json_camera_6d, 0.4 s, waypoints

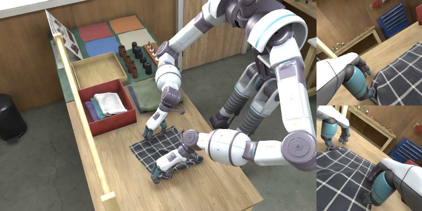R -8 170 1528, 5 73 68, -84 40 -36, 45, tips 22 26 153, 30 91 155, 6 91 154. L 19 337 1352, -16 77 62, 86 -21 47, 44, tips 21 -26 153, 30 -90 154, 5 -90 154. Base. Camera 1221, -4 -71 -71
{"right": {"position": [-0.008, 0.170, 1.528], "rotation": [0.533, 0.557, -0.637, -0.844, 0.398, -0.359], "gripper": 0.045, "thumb": [0.022, 0.026, 0.153], "index": [0.030, 0.091, 0.155], "middle": [0.006, 0.091, 0.154]}, "left": {"position": [0.019, 0.337, 1.352], "rotation": [-0.493, -0.603, 0.627, 0.856, -0.206, 0.474], "gripper": 0.044, "thumb": [0.021, -0.026, 0.153], "index": [0.030, -0.090, 0.154], "middle": [0.005, -0.090, 0.154]}, "base": [0.000, 0.000, 0.000]}

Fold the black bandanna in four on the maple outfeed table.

{"right": {"position": [-0.008, 0.172, 1.530], "rotation": [0.533, 0.557, -0.637, -0.844, 0.398, -0.359], "gripper": 0.045, "thumb": [0.021, 0.025, 0.153], "index": [0.030, 0.091, 0.155], "middle": [0.005, 0.091, 0.154]}, "left": {"position": [0.019, 0.338, 1.353], "rotation": [-0.493, -0.603, 0.627, 0.856, -0.206, 0.475], "gripper": 0.044, "thumb": [0.021, -0.026, 0.153], "index": [0.030, -0.090, 0.154], "middle": [0.006, -0.090, 0.155]}, "base": [0.000, 0.000, 0.000]}
